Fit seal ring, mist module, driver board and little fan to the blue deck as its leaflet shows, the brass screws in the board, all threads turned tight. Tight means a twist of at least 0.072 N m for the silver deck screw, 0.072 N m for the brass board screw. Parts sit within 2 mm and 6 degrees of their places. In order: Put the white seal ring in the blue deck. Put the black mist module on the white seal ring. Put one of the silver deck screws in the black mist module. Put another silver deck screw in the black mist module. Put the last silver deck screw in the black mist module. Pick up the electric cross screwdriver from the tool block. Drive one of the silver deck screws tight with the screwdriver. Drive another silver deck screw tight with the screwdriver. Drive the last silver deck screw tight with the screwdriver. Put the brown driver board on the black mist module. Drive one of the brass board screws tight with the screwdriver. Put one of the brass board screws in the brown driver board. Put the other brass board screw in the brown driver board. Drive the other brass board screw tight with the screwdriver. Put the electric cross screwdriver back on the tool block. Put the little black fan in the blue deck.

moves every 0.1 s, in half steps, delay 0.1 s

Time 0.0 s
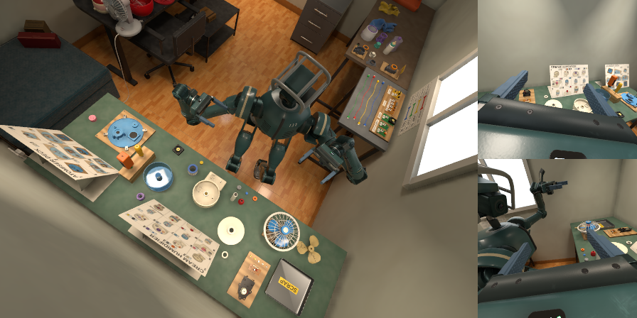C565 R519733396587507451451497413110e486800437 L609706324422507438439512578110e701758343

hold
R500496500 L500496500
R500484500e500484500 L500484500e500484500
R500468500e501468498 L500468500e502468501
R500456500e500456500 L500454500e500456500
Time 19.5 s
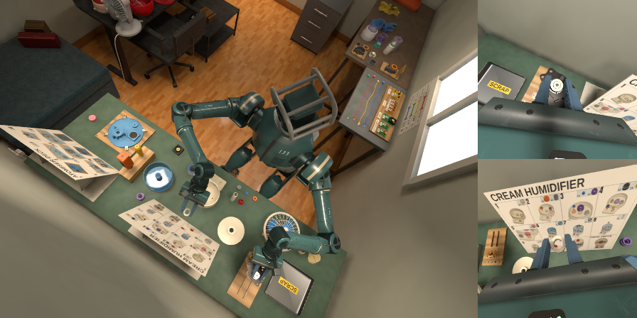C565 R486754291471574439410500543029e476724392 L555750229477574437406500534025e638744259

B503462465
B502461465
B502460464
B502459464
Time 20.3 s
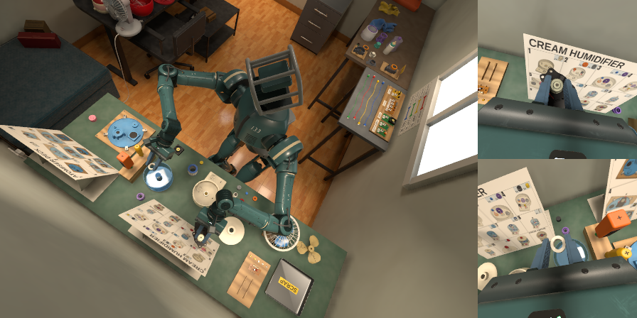C565 R445754341459574447421500561029e456724441 L499750265465575443416501554025e586744277

B502460465
B502461466
B502463467
B502465468
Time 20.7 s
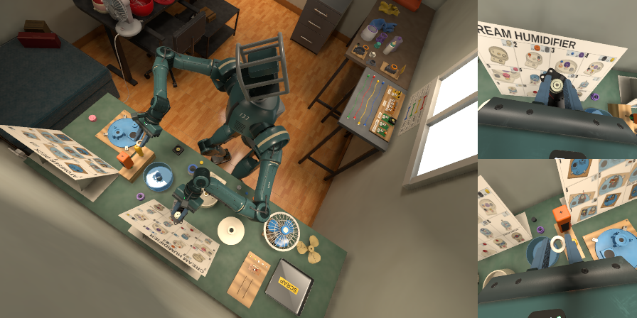C565 R429754369454574451428500569029e450724467 L475750288459574447422501562025e562744290

B502466469
B503468470
B503470472
B502472475
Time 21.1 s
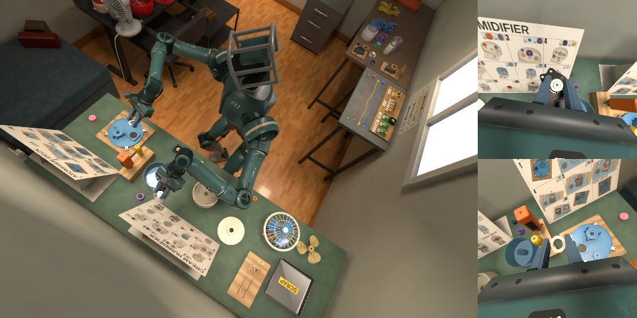C565 R417754394449574456435500576029e447724491 L455750309454574451428501569025e543744304

B501473477
B501476478
B502479480
B502482483
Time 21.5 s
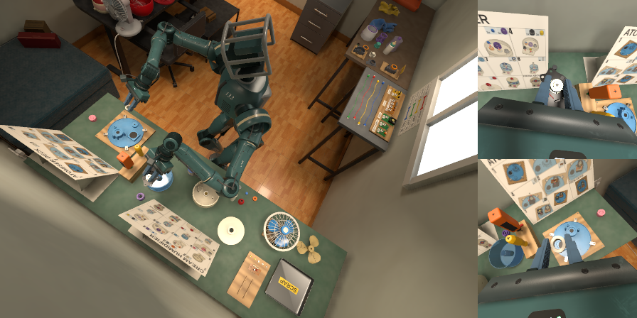C565 R410754414447574459440500580029e447724509 L442750326451574455433501574025e529744316

B502484486
B501487488
B501490491
B500493494
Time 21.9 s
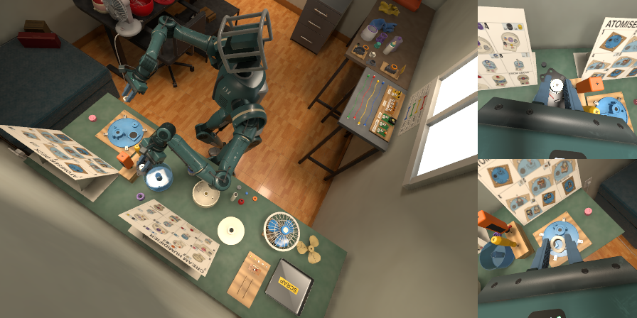C565 R406754425445574462443500582029e447724520 L435750337449574457436501577025e520744323

B500496497
hold
hold
hold
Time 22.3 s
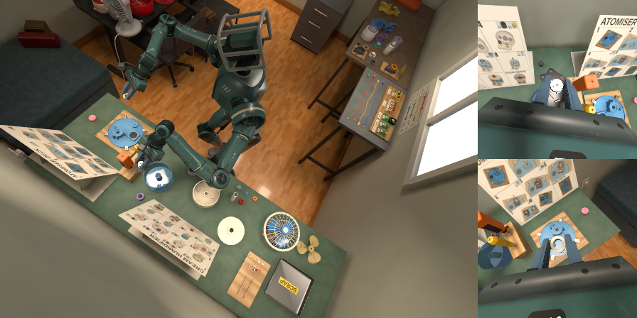C565 R406754428445574462444500583029e447724523 L434750339449574457436501577025e518744325

hold
hold
R484518495500496500500
R469540488500492500500
R458564479500484500500
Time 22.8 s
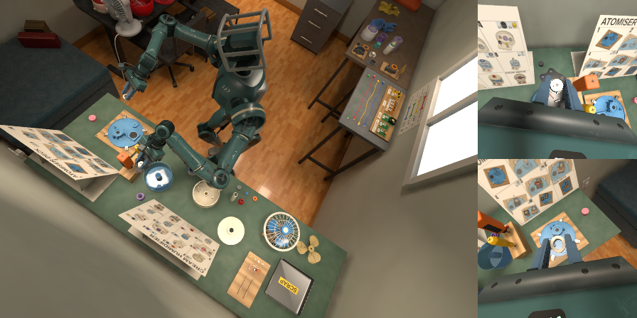C565 R404755427445574462443500582029e447725522 L434750339449574457436500577025e518744325

R454574468500478500500
R454580458499474502500
R458580453499472502500
R459582452500472503500
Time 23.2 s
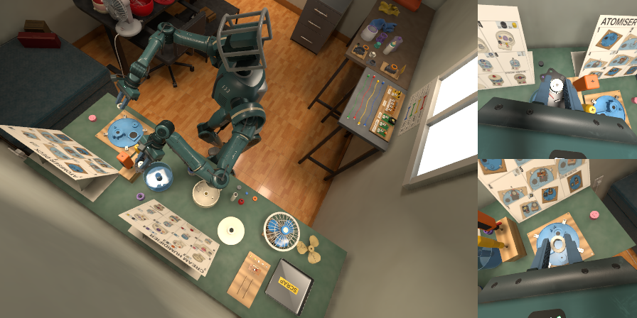C565 R395770420452575454432500573029e446733518 L434750339449574457436501577025e518744325

R459580452500474503500
R462580454500478500500
R467574461500482500500
R479562475499490502500
